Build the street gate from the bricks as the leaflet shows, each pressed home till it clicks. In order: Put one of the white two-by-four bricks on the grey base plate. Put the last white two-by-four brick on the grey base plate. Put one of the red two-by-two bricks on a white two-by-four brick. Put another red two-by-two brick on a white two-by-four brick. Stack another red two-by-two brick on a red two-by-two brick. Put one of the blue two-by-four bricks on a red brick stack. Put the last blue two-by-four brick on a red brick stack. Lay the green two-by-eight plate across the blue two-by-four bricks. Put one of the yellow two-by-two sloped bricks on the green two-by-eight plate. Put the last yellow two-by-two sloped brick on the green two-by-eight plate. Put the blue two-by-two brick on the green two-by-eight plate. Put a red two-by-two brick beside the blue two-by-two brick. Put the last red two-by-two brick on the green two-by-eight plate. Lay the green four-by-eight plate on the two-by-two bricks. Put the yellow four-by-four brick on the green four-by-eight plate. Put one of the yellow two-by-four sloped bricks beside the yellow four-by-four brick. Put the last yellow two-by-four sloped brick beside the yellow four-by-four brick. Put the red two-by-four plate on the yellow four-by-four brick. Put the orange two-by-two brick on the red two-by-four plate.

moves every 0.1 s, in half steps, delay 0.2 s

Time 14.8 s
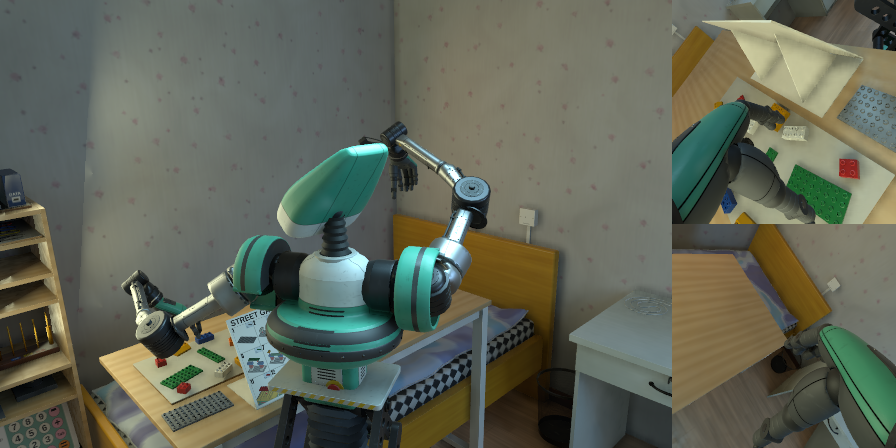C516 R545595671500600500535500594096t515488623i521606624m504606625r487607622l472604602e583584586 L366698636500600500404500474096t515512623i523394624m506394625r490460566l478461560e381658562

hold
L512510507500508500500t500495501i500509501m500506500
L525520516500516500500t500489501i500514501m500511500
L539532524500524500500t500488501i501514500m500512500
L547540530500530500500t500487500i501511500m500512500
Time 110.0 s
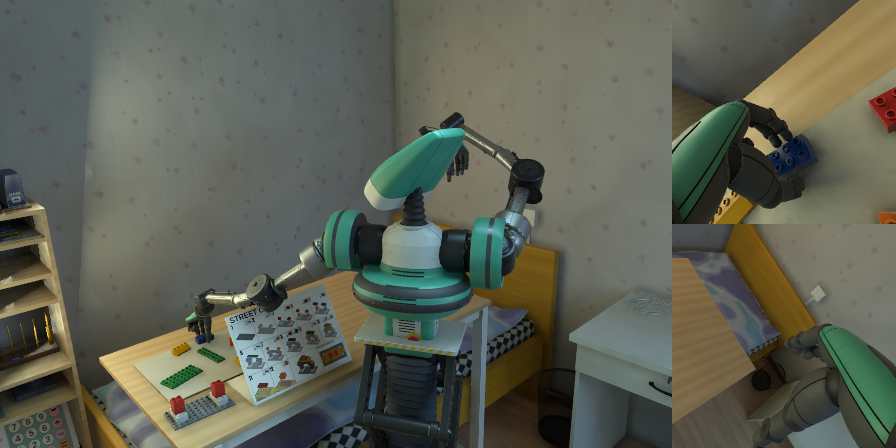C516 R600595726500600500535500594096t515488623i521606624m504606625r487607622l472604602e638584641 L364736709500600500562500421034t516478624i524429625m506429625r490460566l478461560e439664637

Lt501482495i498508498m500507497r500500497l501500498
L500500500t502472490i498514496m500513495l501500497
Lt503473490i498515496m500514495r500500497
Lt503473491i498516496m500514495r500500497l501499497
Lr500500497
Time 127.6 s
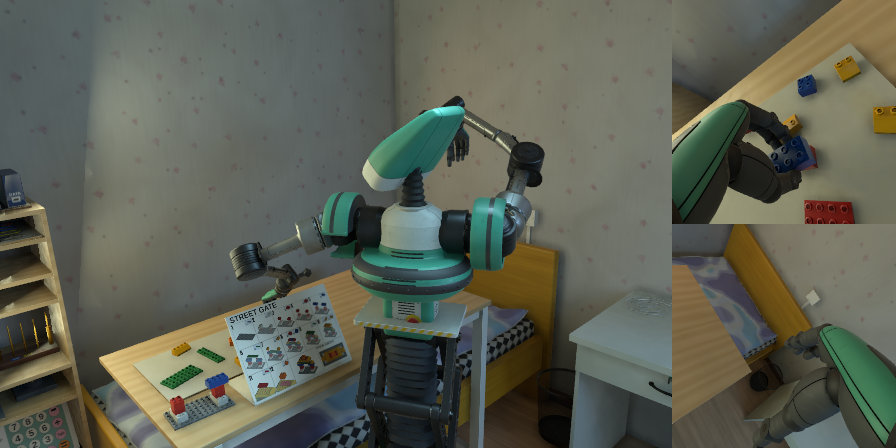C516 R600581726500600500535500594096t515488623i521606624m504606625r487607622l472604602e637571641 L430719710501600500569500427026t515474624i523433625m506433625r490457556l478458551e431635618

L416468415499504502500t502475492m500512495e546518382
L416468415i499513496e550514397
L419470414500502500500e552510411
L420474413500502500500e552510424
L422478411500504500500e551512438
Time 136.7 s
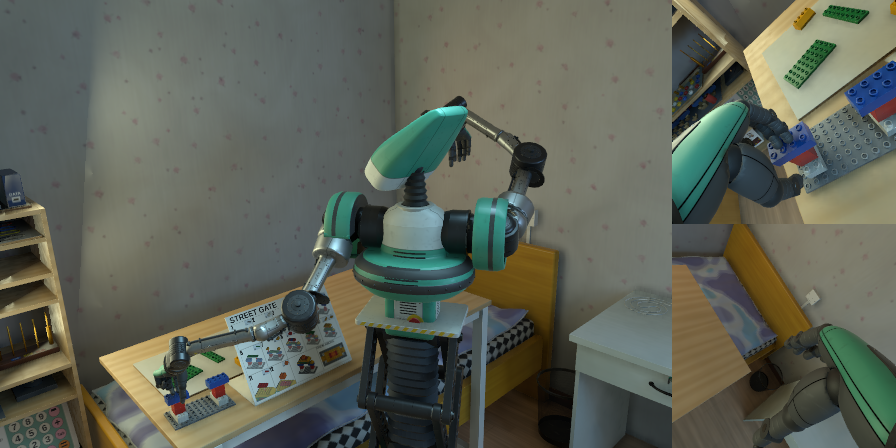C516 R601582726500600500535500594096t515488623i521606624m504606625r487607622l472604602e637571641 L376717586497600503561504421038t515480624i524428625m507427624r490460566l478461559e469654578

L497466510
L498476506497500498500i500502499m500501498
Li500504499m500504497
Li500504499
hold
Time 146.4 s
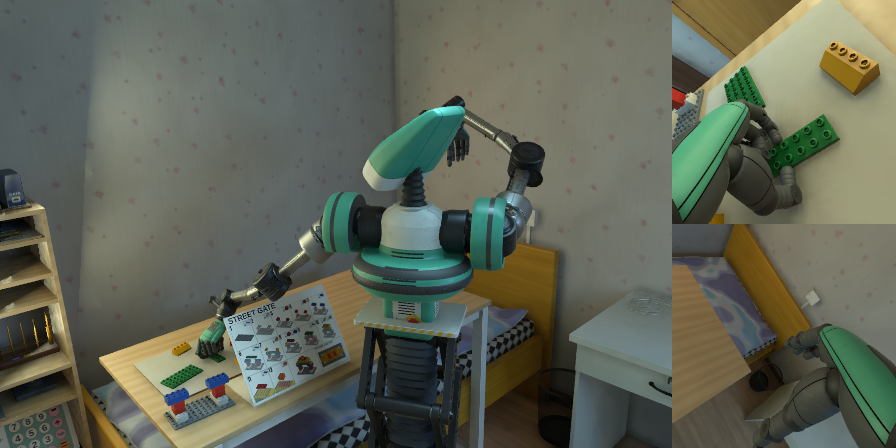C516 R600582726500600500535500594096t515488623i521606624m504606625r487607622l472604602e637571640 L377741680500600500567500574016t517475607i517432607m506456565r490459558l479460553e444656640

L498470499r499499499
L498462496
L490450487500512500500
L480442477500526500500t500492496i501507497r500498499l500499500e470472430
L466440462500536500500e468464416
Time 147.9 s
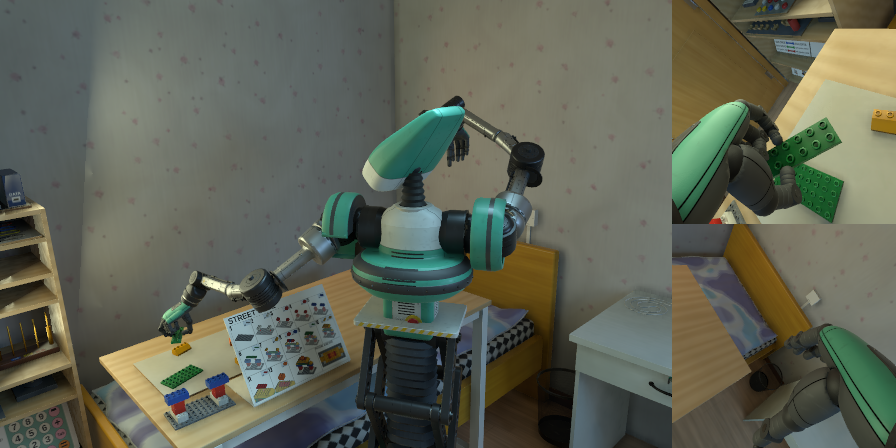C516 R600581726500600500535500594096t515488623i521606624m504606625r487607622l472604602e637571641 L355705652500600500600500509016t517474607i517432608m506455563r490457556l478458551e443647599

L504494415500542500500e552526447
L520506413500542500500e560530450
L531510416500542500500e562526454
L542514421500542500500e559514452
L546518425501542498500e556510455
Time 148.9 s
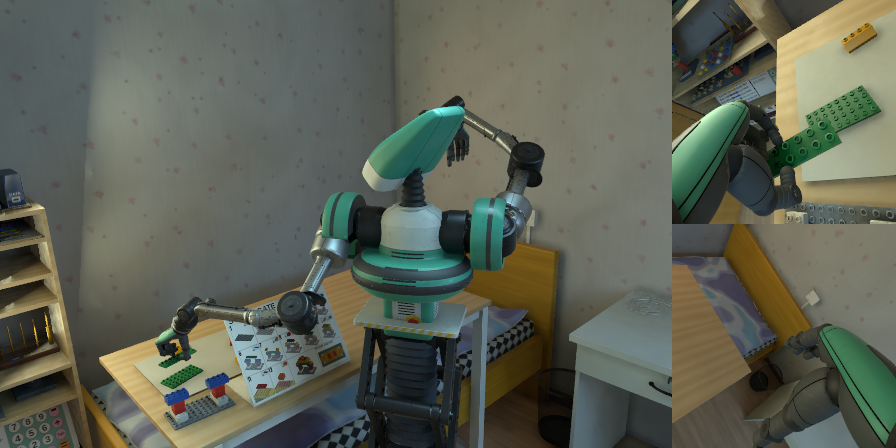C516 R600581726500600500535500594096t515488623i521606624m504606625r487607622l472604602e637571641 L371709616500600500584500445016t517474607i517432608m506455563r490457556l478458551e470654577

L556524439501540498500e541528506
L547522448501534498500e532526511
L536516459500526500500e520520510
L520508477500516500500e510510507
hold
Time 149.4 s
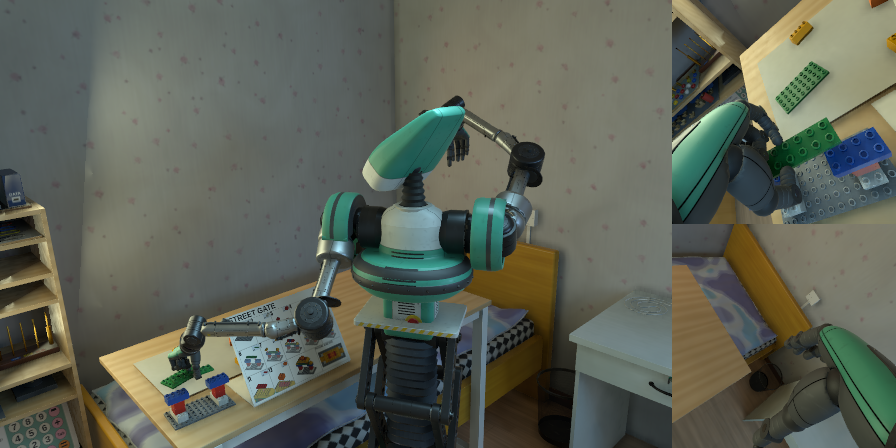C516 R600582726500600500535500594096t515488623i521606624m504606625r487607622l472604602e637571641 L384715602499600501562501422016t517474607i517432608m506455563r490457556l478458551e480659578

L500500500
L499500502498500499500
L500500500
L500504500500500497500
L500514500498500493500e492506511
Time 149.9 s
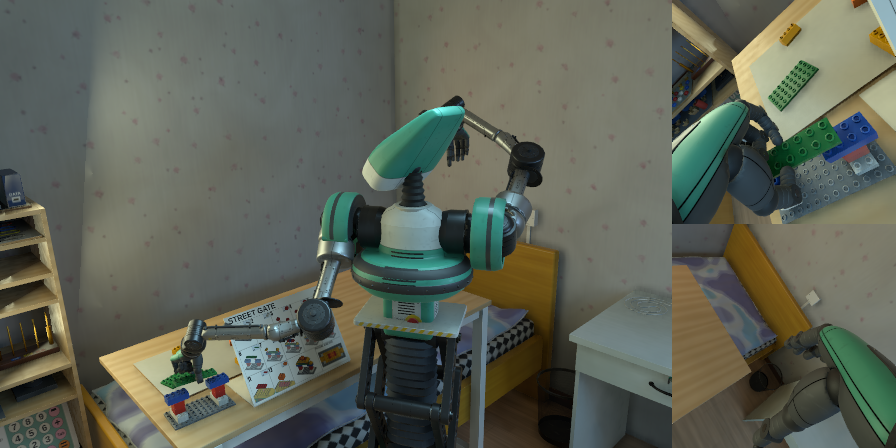C516 R600582726500600500535500594096t515488623i521606624m504606625r487607622l472604602e637571641 L384715601500600500561500421016t517474607i517432608m506455563r490457556l478458551e480660578

L500522500497498490500e487510518
L502522501497498490500e486512519
L502516501500498493500e489508514
L499506502500500497500e494504508
L500502500t501493498
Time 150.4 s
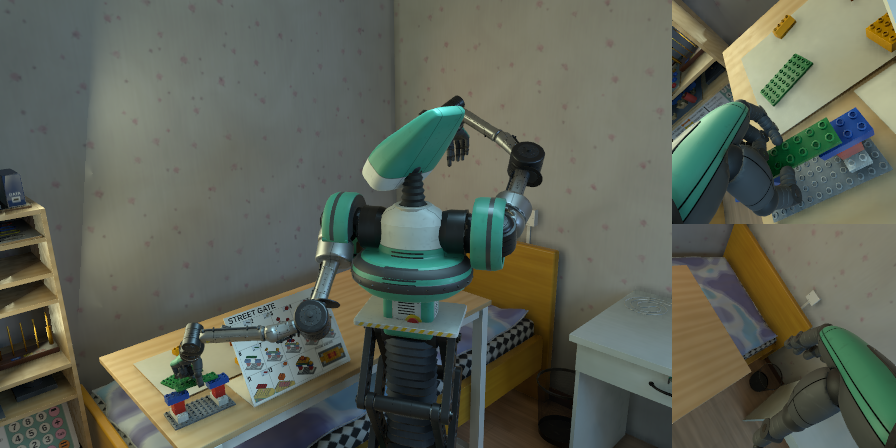C516 R600582726500600500535500594096t515488623i521606624m504606625r487607622l472604602e637571640 L385720601507600500562496422016t517474607i517432608m506455563r490457556l478458551e477662581

hold
hold
L503500500503500500500
L504502501e501510508
L503504500e502514514
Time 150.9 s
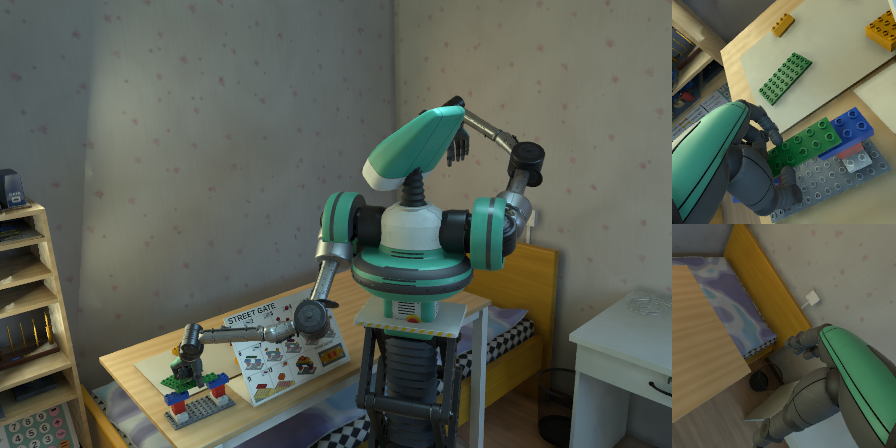C516 R600582726500600500535500594096t515488623i521606624m504606625r487607622l472604602e637571641 L385720602507600500562496421016t517475607i517432607m506455563r490457556l478458551e477662582

L500506500e498514516
L497506500
L497506500
L497508500
L500512500501500498500
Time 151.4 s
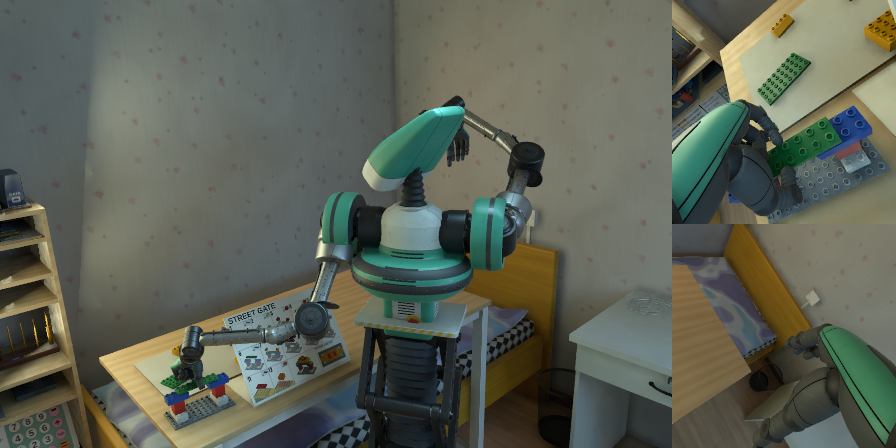C516 R600582726500600500535500594096t515488623i521606624m504606625r487607622l472604602e637571640 L385721602507600500562496421016t517475607i517433607m506455563r490457556l478458551e477664584

hold
L501510498
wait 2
L500504500t500496499i501504499
L500500500t500500501i500501500
Lt500501500i500499500
L501500498t500502500i500498500
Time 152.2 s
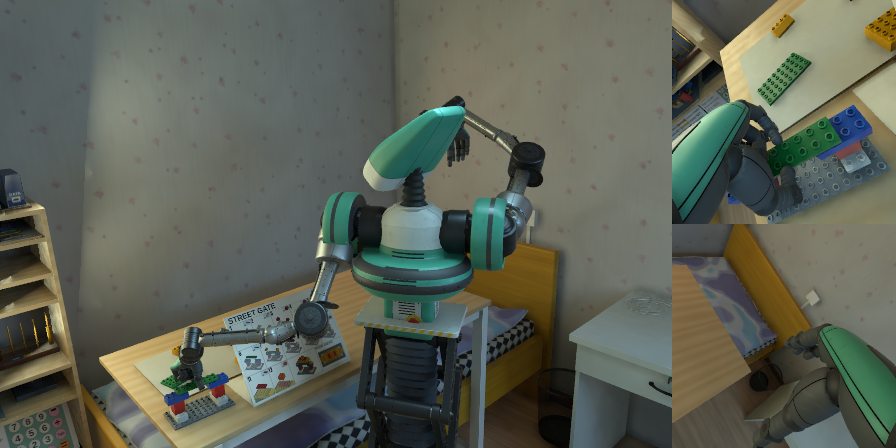C516 R600582726500600500535500594096t515488623i521606624m504606625r487607622l472604602e637571641 L385721602507600501562496421016t517475607i517432607m506455563r490457556l478458551e477664585

Lt500503500i500497500
Lt499504500i499497500
L500498500m500500501
Li500498500m500501505r500501502l500500503
Li500499500m500502507r500502506l501502505
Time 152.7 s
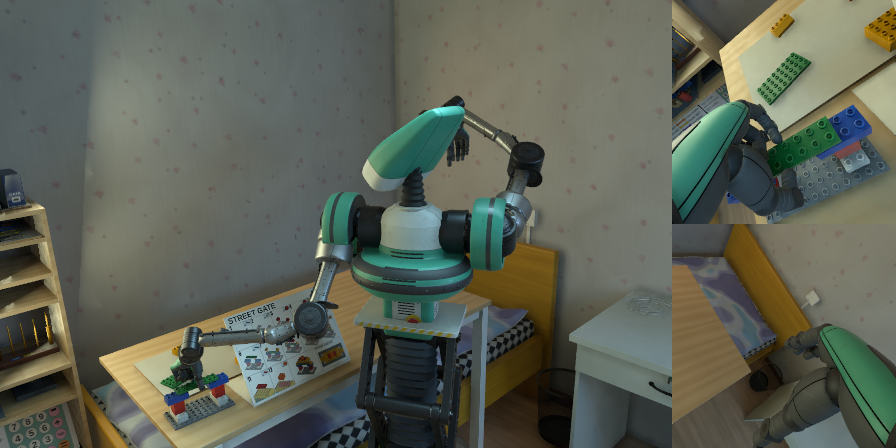C516 R600582726500600500535500594096t515488623i521606624m504606625r487607622l472604602e637571640 L385721602507600501562496421023t516479607i517429607m506455563r490457556l478458551e477664584

L500492500i500499500m500502508r500501504l501503506
L500476500m500500506r500502506l500501503e501508508
L500460500m500499504r500501505l500500502e503508510
L500448500l500500502e502506507
L501454498e499500502
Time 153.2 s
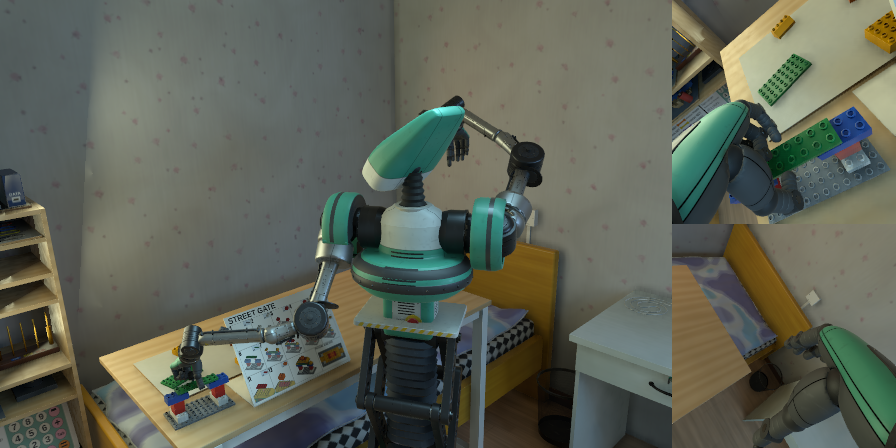C516 R600582726500600500535500594096t515488623i521606624m504606625r487607622l472604602e637571641 L385718602507600501562496421023t516480606i517427607m506457572r490459563l478460557e477665586

Lm500500501r500500501e499502502
L500494500l501500501
hold
hold
Li500500501
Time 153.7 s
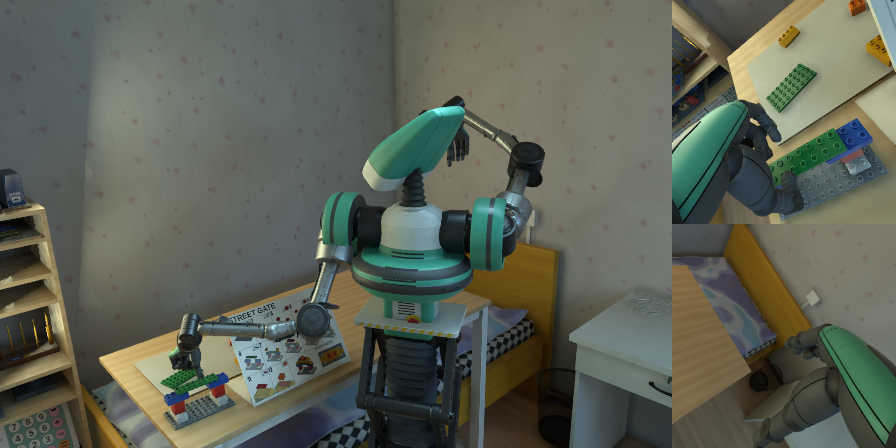C516 R600582726500600500535500594096t515488623i521606624m504606625r487607622l472604602e637571641 L385711602507600501561496421023t516480606i517427607m506456574r490460566l479460559e477665586

Lt501501503i500496506m500500504
L500498500t502509513i501486515m499498521l500501500
Lt501521517i503475516m498478542
Lt499528512i506474509m500445544
Lt500523504i505486502m501447528
Lt499511500i504496500m502460508
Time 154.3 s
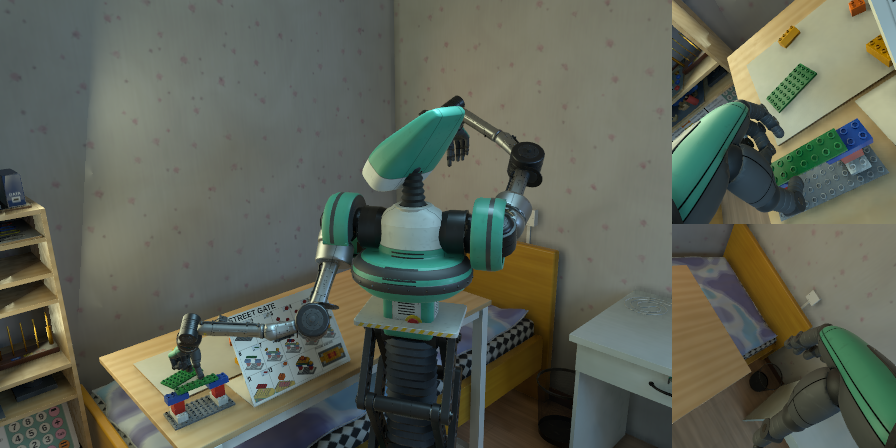C516 R600582726500600500535500594096t515488623i521606624m504606625r487607622l472604602e637571641 L385711602507600501561496421067t517500624i519401625m504435617r490460566l479461559e477665586

Lt498505499i502497500m501482500
Lm500492499
L501500498t499494501i501505501m500503500
L510502487498500503500t499489501i500510501m500511500e512510507
L519502474498500506500t500492501i500503500e526518512
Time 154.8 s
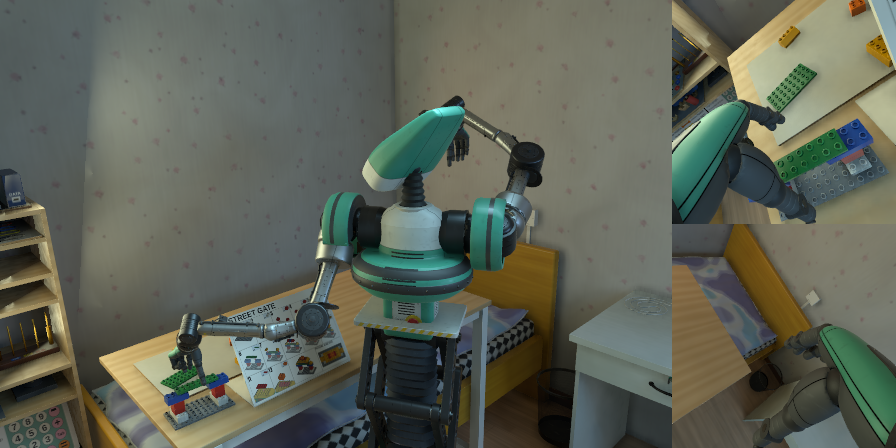C516 R600582726500600500535500594096t515488623i521606624m504606625r487607622l472604602e637571641 L385711602507600501561496421096t515511624i524397625m506395625r490460566l479461559e477665586

L528504466500500507500t500495500i500499499m500504500e535522516
L530504463501500508500i500501499m500502500e535520516
L527504468500500507500t500497500i500501500e529518514
L521502476499502504500t500492501i500504501m500505500r500500498l500499498e522512511
L510502487t499500500i500499500m500500499r499500500l500499500e511506506
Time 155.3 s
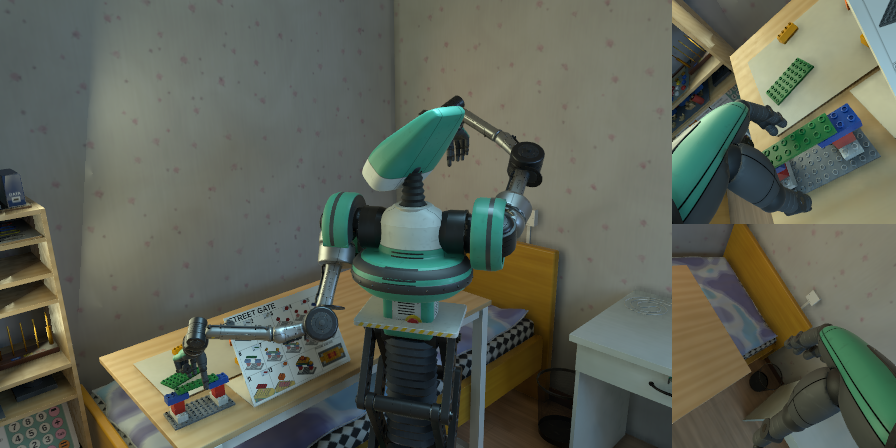C516 R600581726500600500535500594096t515488623i521606624m504606625r487607622l472604602e637571641 L391712594501600500562500421081t515500624i523404626m506405625r490460566l479461559e484670589

L504502495499500502500t500502500i500502500m500499500r500500501l500500501e505502504
L500510500i500501499m500498500r500500501e501504508
L500516500e498508516
L498524499e494510518
L501528498e496510519
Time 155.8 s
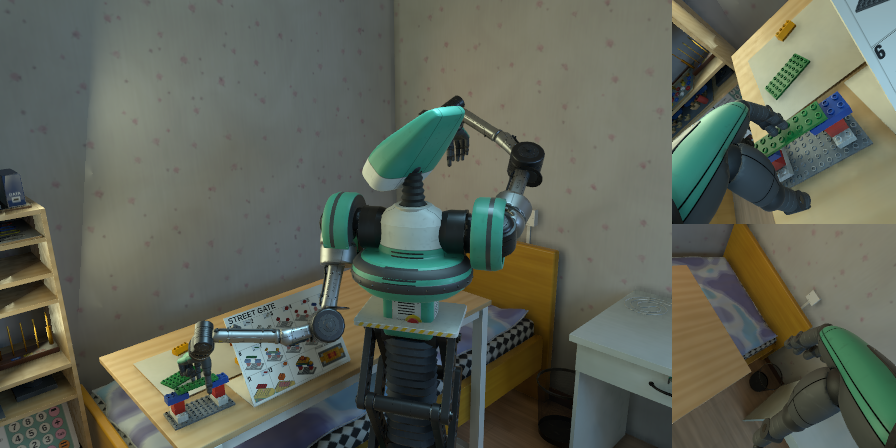C516 R600581726500600500535500594096t515488623i521606624m504606625r487607622l472604602e637571640 L392714592500600500561500421080t515500625i523406625m506405625r490460566l478461560e486671592

L501530498e496510519
L502536497e496508519
L500540497e494508518
L500538497e492506517
L501538496e494506515
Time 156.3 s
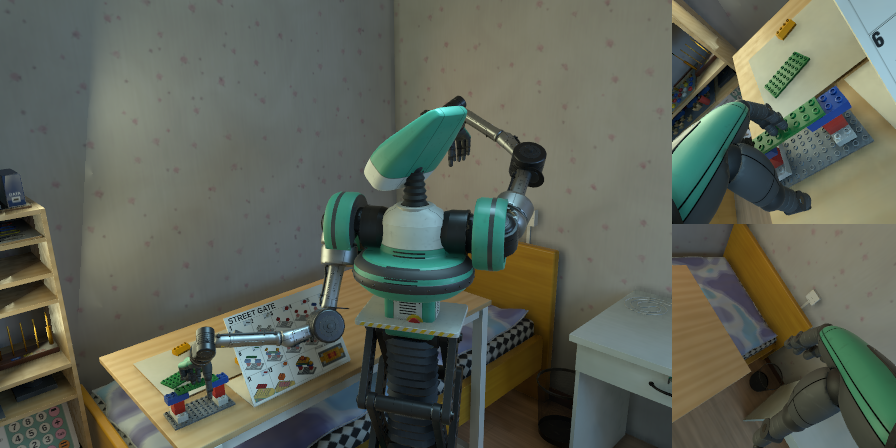C516 R601582726500600500535500594096t515488623i521606624m504606625r487607622l472604602e637571640 L392716592497600502561503421080t515500625i524405625m506405624r490460566l478461560e484673596

L501538496i499501501m499501502e495506514
Le496504509
Lm499503503
hold
Li499503502
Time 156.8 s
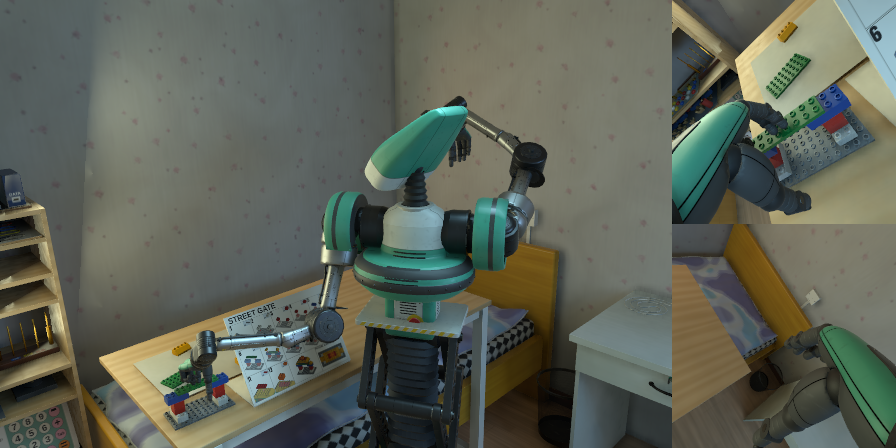C516 R601582726500600500535500594096t515488623i521606624m504606625r487607622l472604602e637571641 L392717592495600503561506421082t515500625i524404625m507404624r490460566l478461560e483674598

Lm499504502
L501538498491498488500
Li498503501
L502540497i498503500
L502540494m499505502
Li498504500
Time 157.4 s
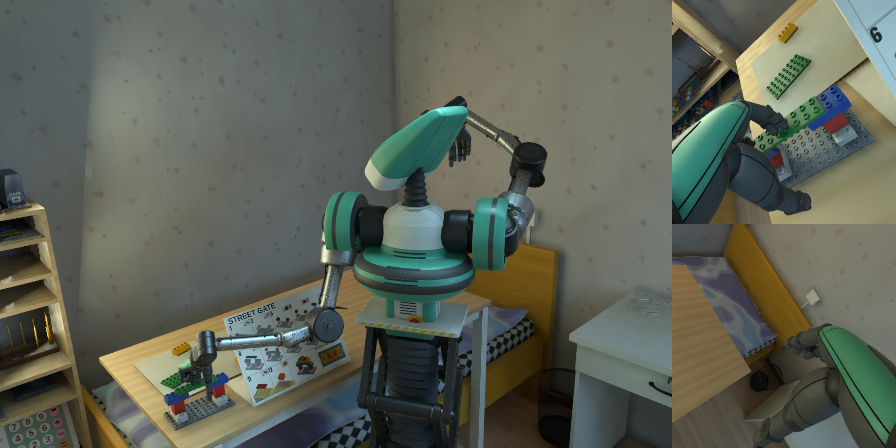C516 R601582726500600500535500594096t515488623i521606624m504606625r487607622l472604602e637571640 L392717592495600504560506421082t515500625i524404625m507404625r490460566l478461560e483674598

L501538496
L500538497m498506502
hold
Li498505501
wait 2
L502508501t500496500i500502501m499502501
L500480507488500489500t500490500m500501501
L497462518492512491500t500490500i500501500m501500500
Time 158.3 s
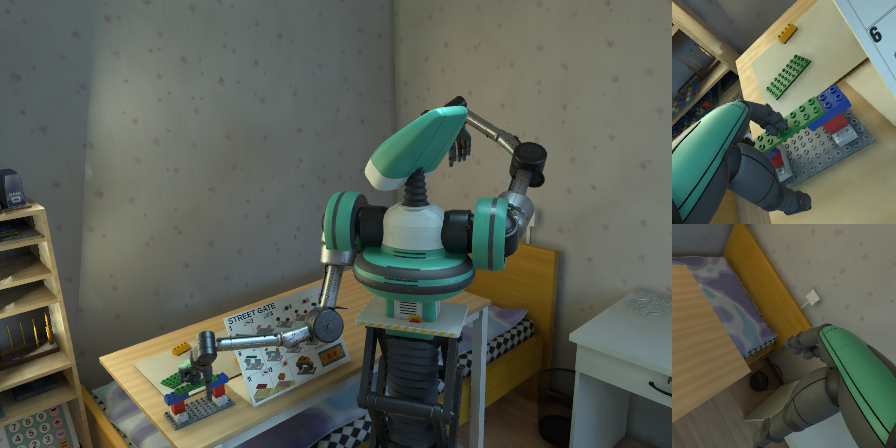C516 R601582726500600500535500594096t515488623i521606624m504606625r487607622l472604602e637571641 L392717592495600504560506420081t515500625i524405625m506405625r490460566l478461560e483674598

L494450528495526496500t500490500i500499500
L494456548497536498500t500491500
L491464568498540499500t500500499i500502500m500503500e458490509
L488474579500542500500t500497499i500506500m500506500r500500498l501500498
L484478581500542500500t500499500i500503500m500504500r500499500l501500500
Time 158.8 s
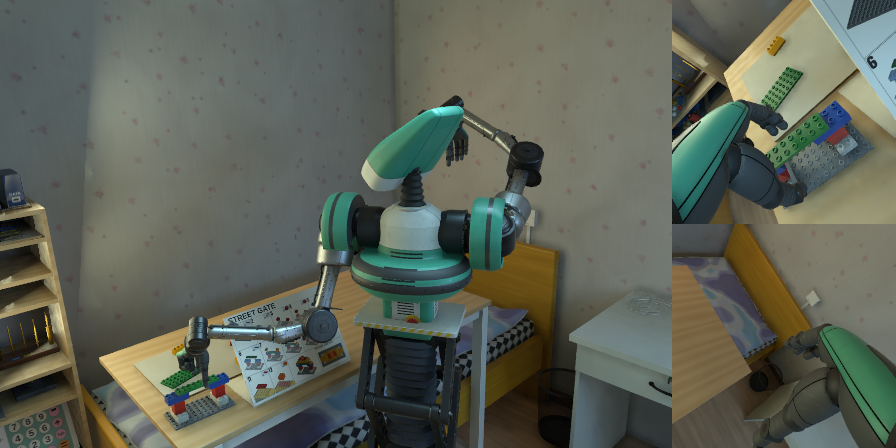C516 R600581726500600500535500594096t515488623i521606624m504606625r487607622l472604602e637571640 L391708599500600500545500411067t515486625i523405626m507404625r490460566l478461560e478672597

L486480579500542500500t500497500i500506500m500508500r500500501
L486478579501542498500t500497500i500510500m500511500r500500501l500500501
L487478580503542500500i500511500m500512500
L487476580502540501500i500510500m500505500e449474504
L490476580502540501500i500505500m500505500e450466493
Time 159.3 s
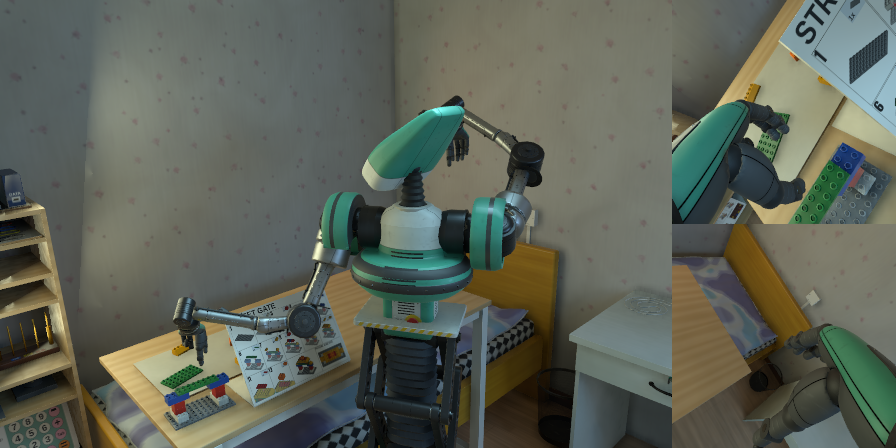C516 R600581726500600500535500594096t515488623i521606624m504606625r487607622l472604602e637571641 L387702619500600499510499401053t515484624i523416626m506417625r490460566l479461560e466668600

L494478578500540500500t500499500i500501499m500502499e448462496
L496478579501542498500t500492499i500502499m500505499r500500498l500500498e448460503
L500478580503542500500t499500500i500502500m500501500r500500499l501500500e449464514
L506476579503542500500t500495500i500504500m500503500r500500499l500500499e452464514
L512476581502540501500t500504501i500500501m500499501r500500501l500500501e456468522
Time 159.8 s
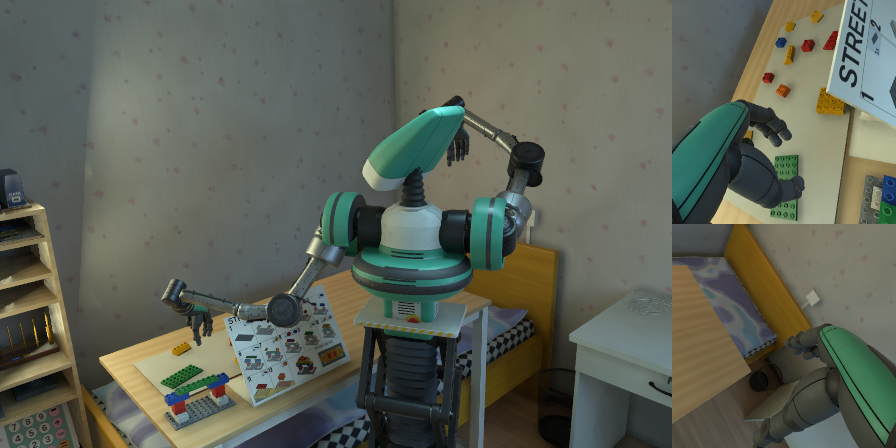C516 R600581726500600500535500594096t515488623i521606624m504606625r487607622l472604602e637571640 L384697639500600499475499403041t515479624i523424625m506424625r490460565l479461559e453659600

L517478578500540500500
L522476577500540500500m500499500e465474534
L529478574501542498500i500499500e467472530
L533478572503542500500e469472532
L536478572503542500500e469470532
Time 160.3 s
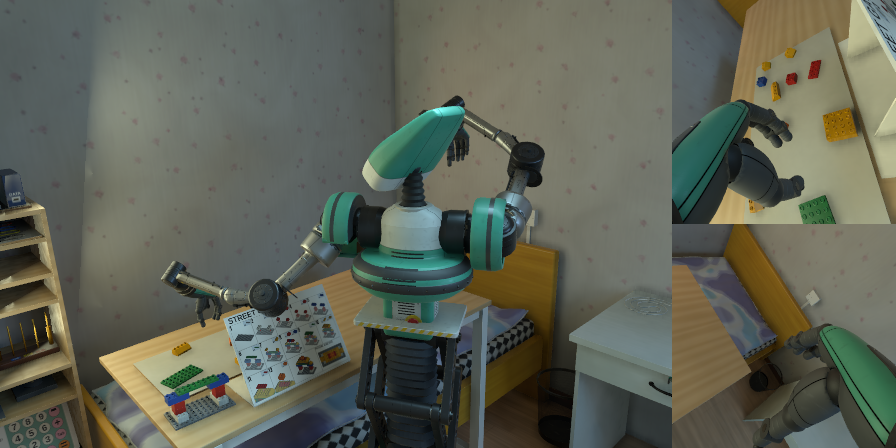C516 R600581726500600500535500594096t515488623i521606624m504606625r487607622l472604602e637571640 L387692659500600499443499418044t515482625i523424626m506424625r490460566l479461560e443652607

L536478569500540500500e471470536
L530482560500534500500e477476538
L524484548501526498500
L514492528501516498500
hold
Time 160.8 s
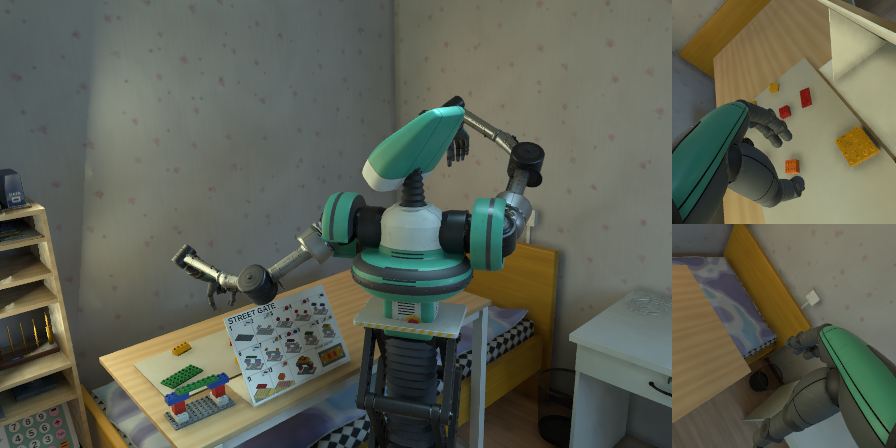C516 R600581726500600500535500594096t515488623i521606624m504606625r487607622l472604602e637571640 L395687678500600500418500443044t515483625i523424626m506424625r490460566l479461560e437646615

hold
hold
R500504500 L500504500e503512502
R500520500e500520503 L500518500e509536512
R500538503e502540504 L500536500e514560518
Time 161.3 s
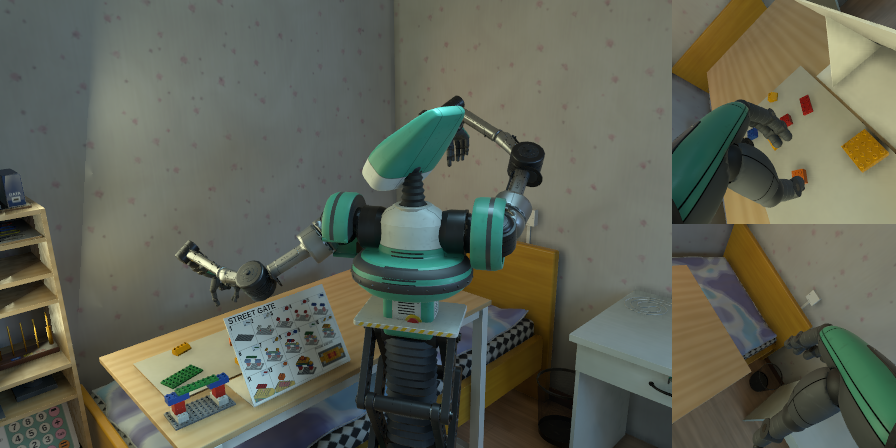C516 R600582726500600500535500594096t515488623i521606624m504606625r487607622l472604602e637571641 L396687679500600500416500446044t515483625i523424626m506424625r490460566l479461560e436646617

R502548501e504550505 L500544500e514570521
R502542501e502548504 L500542500e511566518
R500526497e500534503 L500528500e511550516
L500510500e508526513
hold
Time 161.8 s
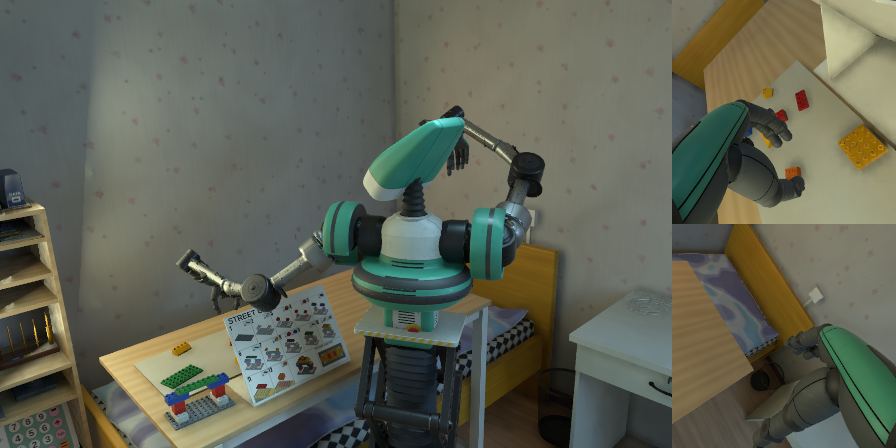C516 R600591727500600500535500594096t515488623i521606624m504606625r487607622l472604602e638582642 L396696679501600500416500445044t515483625i523424626m506424625r490460566l479461560e439661621

hold
hold
hold
hold
B501499494
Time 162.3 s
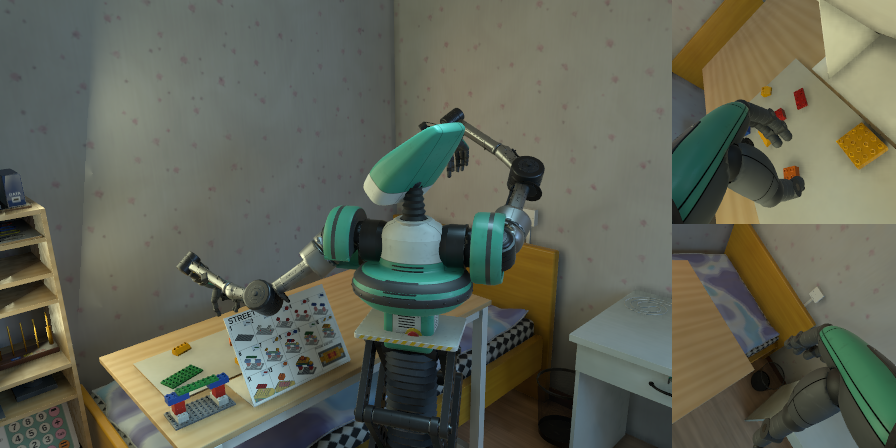C516 R600591726500600500535500594096t515488623i521606624m504606625r487607622l472604602e638582641 L396696679500600500416500445044t515483625i523424626m506424625r490460566l479461560e440661622

B504496481
B508493464
B511490448
B513487436
L505498503 B514485428
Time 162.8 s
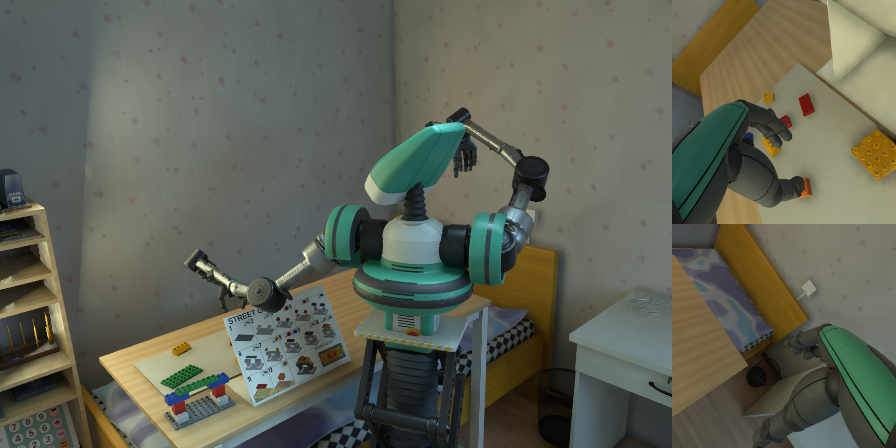C516 R616591722501600500545499589096t515488623i521606624m504606625r487607622l472604602e643582635 L409696697501600500411501455044t515483625i523424626m506424625r490460566l479461560e444661633

B515484425
B514485427
B513487434
B511489446
B508492461
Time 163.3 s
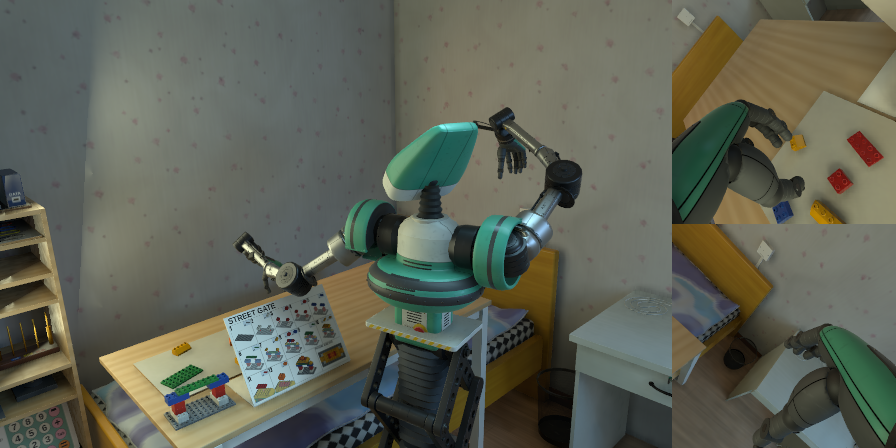C516 R650592707500600500564500577096t515488623i521606624m504606625r487607622l472604602e658582615 L442696729500600499403500476044t515483625i523424626m506424625r490460566l479461560e464661661

B504496478
hold
hold
hold
hold
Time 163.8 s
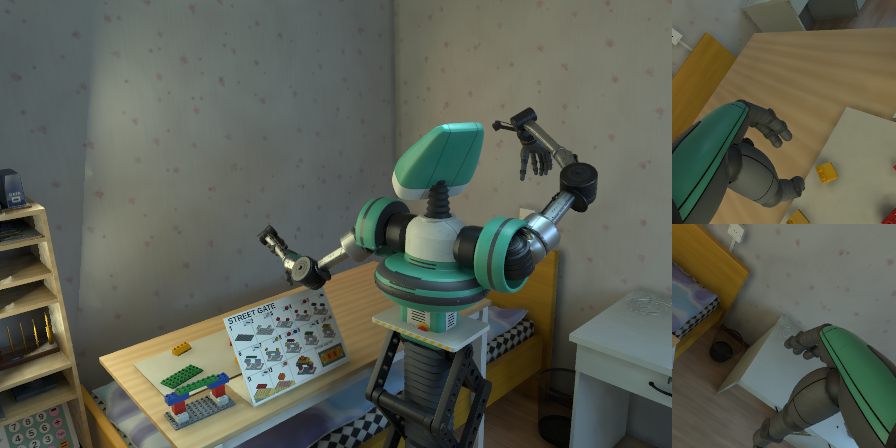C516 R659591700500600500569500572096t515488623i521606624m504606625r487607622l472604602e661582608 L454696738500600499401500483044t515483625i523424626m506424625r490460566l479461560e471661669

hold
hold
hold
hold
L498504500
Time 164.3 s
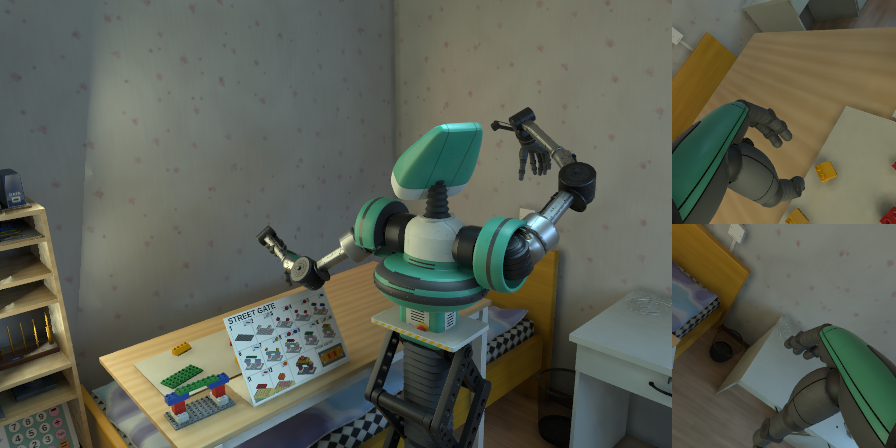C516 R660592701500600500569500572096t515488623i521606624m504606625r487607622l472604602e661582608 L454696738500600500401500483044t515483625i523424626m506424625r490460566l479461560e471661669

L501518502e497496495
L505538505e492492492
L508562508e490490491
L508578510e496498499
L508584510502502499500e508506508
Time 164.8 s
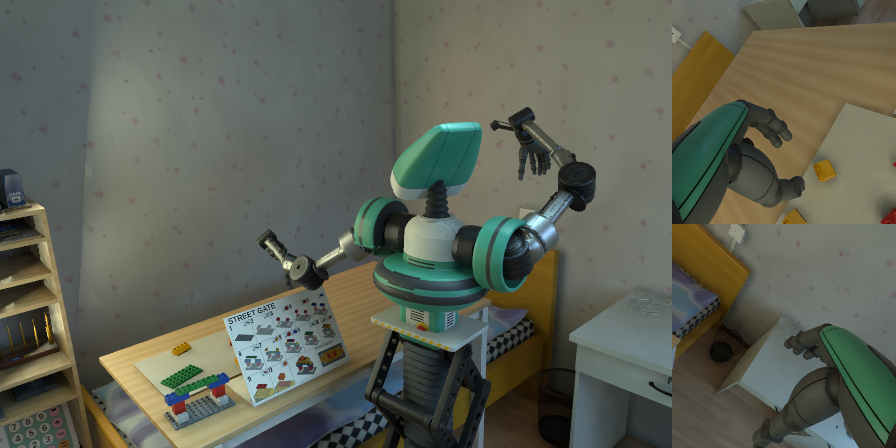C516 R660592701500600500569500572096t515488623i521606624m504606625r487607622l472604602e661582608 L455703739500600499401500483044t515483625i523424626m506424625r490460566l479461560e470660668

L506582510
L506566508
L505550505
L503526503
hold
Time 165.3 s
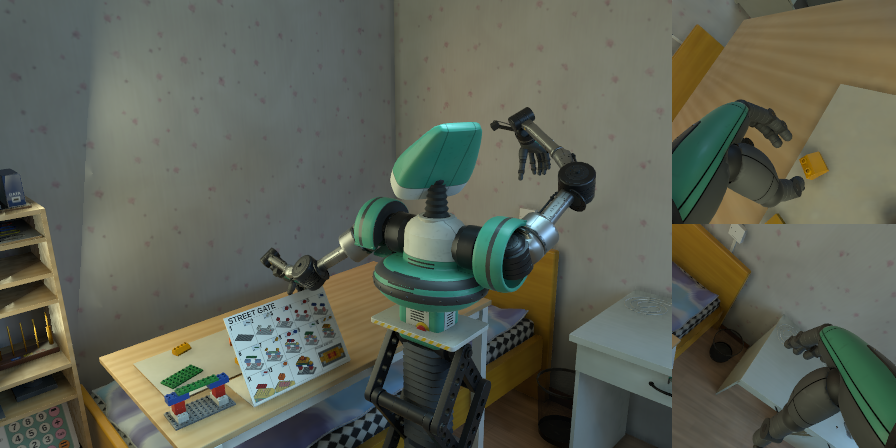C516 R660592701500600500569500572096t515488623i521606624m504606625r487607622l472604602e661582608 L456722741500600500401500484044t515483625i523424626m506424625r490460566l479461560e473662671

hold
L500498500
hold
L502510500
L502530499
L502546499
